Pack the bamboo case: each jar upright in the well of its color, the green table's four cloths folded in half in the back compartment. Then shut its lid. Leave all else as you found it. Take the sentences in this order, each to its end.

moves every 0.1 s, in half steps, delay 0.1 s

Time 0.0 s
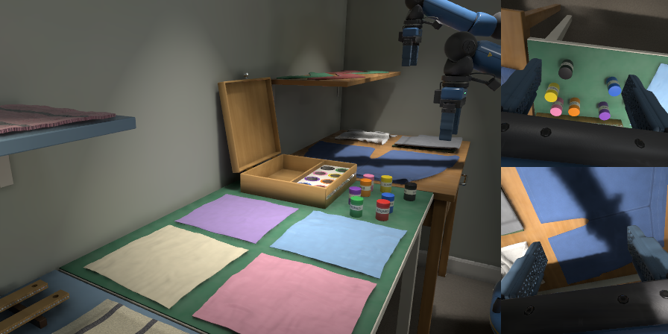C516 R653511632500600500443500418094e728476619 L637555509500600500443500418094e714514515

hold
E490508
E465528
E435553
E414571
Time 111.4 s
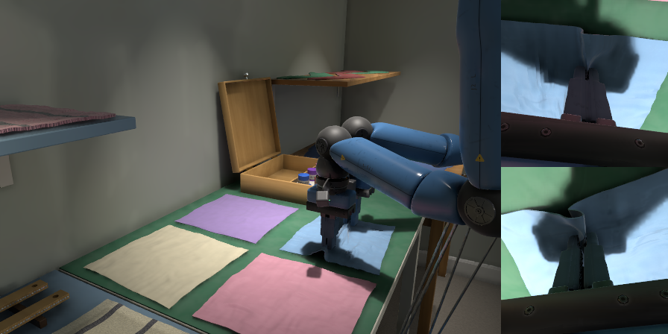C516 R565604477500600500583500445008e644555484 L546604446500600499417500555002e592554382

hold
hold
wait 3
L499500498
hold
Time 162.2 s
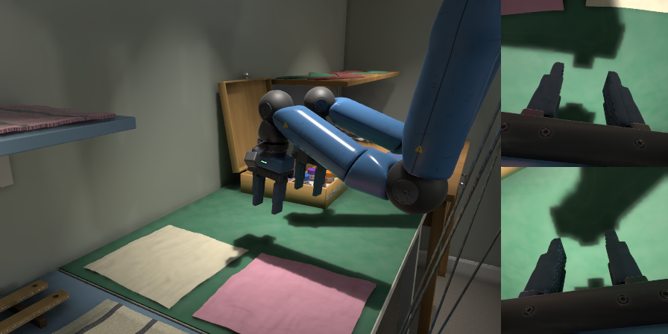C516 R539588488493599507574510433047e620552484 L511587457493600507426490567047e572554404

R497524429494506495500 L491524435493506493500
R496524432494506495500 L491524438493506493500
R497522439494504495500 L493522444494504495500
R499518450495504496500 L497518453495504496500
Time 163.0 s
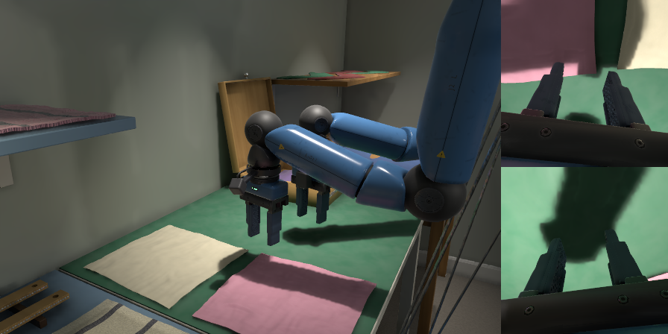C516 R539596465500600501570501428047e616551479 L509595437500600500431500572047e576555398

hold
hold
B499502505
B496509518
B492517535
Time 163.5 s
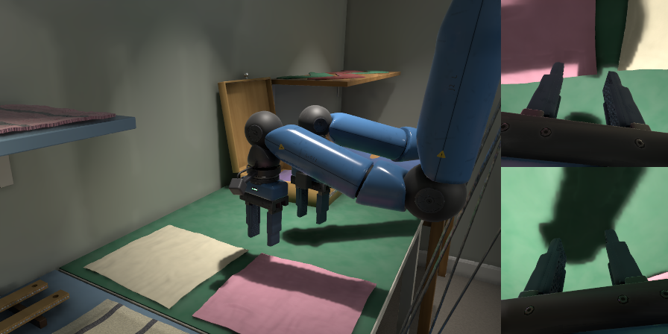C516 R538596465500600501570500429047e616551478 L509595436500600500430500572047e577555398

B488525550
B486529559
B486529560
B487525554
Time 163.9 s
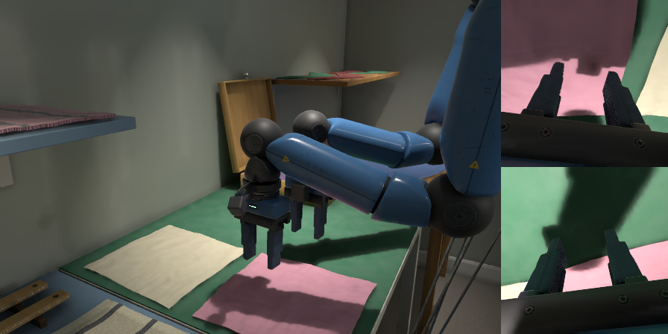C516 R532596441500600500579500439047e607551465 L507595408500600500421500561047e580555380

B490519542
B495511525
hold
hold
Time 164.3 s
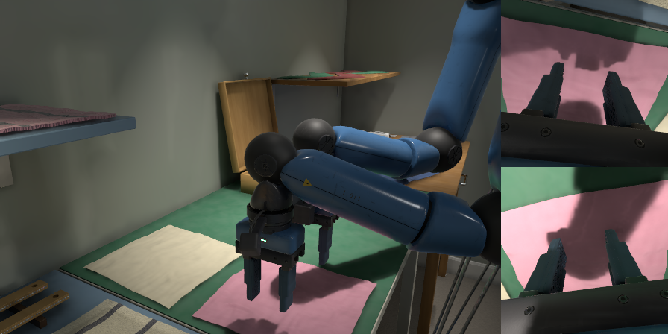C516 R531596417500600501587501450047e601551452 L510595382500600500414500550047e585555364

hold
hold
hold
hold
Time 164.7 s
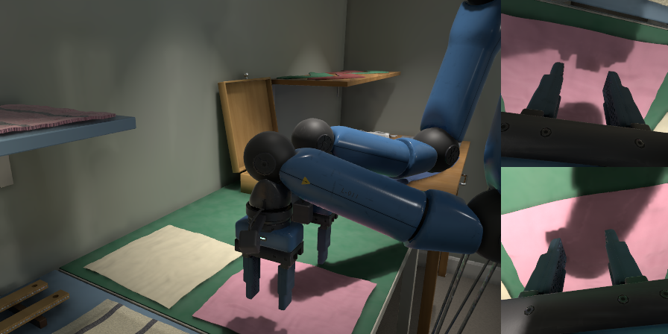C516 R530596419500600500587500450047e601551453 L509595384500600500414500550047e585555365

hold
hold
hold
R500506500 L501506502
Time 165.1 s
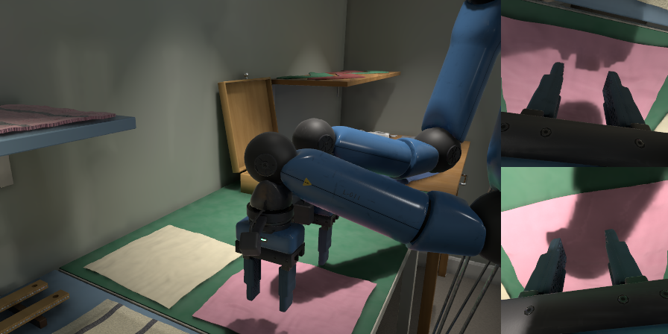C516 R530596418500600501587500450047e601551452 L509595383500600500414500550047e585555364

R500512500 L500514500
R498520501 L498522501
R496526501 L498528501
R496528501498500501500 L498530501
